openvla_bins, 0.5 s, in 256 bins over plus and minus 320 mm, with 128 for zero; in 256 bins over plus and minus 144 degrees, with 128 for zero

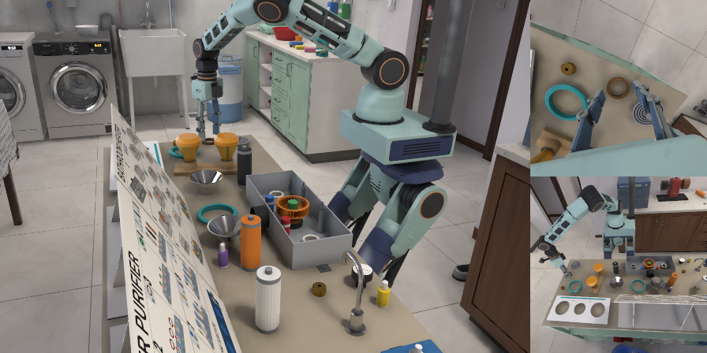R -194 -156 1559, -2 91 41, 56 -33 76, 64. Base. Camera 1361, 2 -91 -41

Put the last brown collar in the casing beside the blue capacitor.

128 134 130 128 128 128 118 128 128 128
